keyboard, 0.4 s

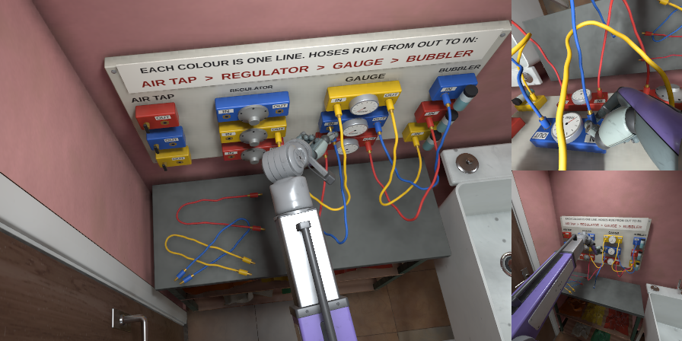R 174 935 497, 64 13 75, -17 99 -2, 0, tips 26 43 119, 16 63 122, 7 33 70, -8 29 64, -17 31 56. Base. Camera 1277, 0 92 40, 100 0 0

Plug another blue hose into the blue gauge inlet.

> a1 r2 w5 thumb -1 -1 0
